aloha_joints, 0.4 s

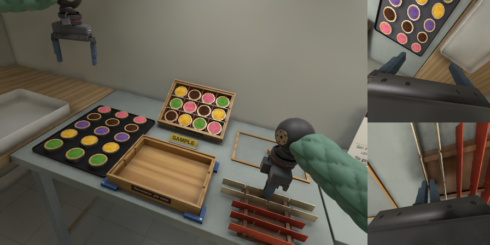R joints 86 102 -82 118 92 -93 -54, 490 -679 31, 0 0 -100, -94 34 0, 7. L joints 112 18 -95 75 109 -96 57, 867 -30 252, 0 0 -100, 0 100 0, 110. Torso joints 455. Camera 82 -357 513, 84 -10 -53, -4 -99 11
[1.950, 0.310, -1.666, 1.305, 1.910, -1.682, 0.998, 1.00, 1.507, 1.780, -1.435, 2.064, 1.612, -1.627, -0.935, 0.07, 0.455]

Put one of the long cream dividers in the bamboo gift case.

[1.950, 0.310, -1.666, 1.305, 1.910, -1.682, 0.998, 1.00, 1.514, 1.779, -1.412, 2.064, 1.625, -1.654, -0.933, 0.00, 0.455]
